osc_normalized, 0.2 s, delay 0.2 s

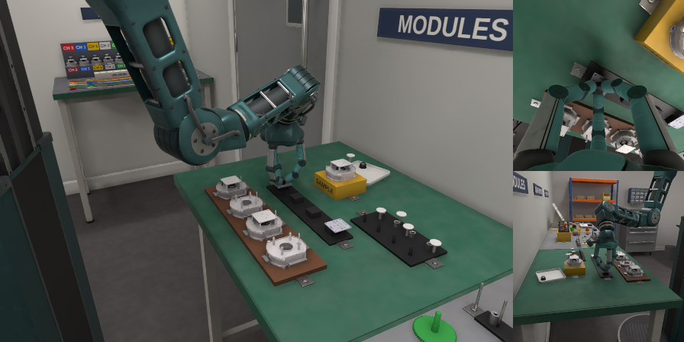R 366 261 37, 0 0 -100, 25 -97 0, 10, tips 0 -13 152, 12 7 152, -12 7 152. Base. Camera 173 -533 429, 15 90 -42, 98 -17 -2

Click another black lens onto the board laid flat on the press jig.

[0.003, 0.001, -0.003, 0.000, 0.000, 0.000, 0.84, 0.000, 0.000, 0.000, 0.000, 0.000, 0.000, 0.000, 0.000, 0.000, 0.000, 0.000, 0.000]
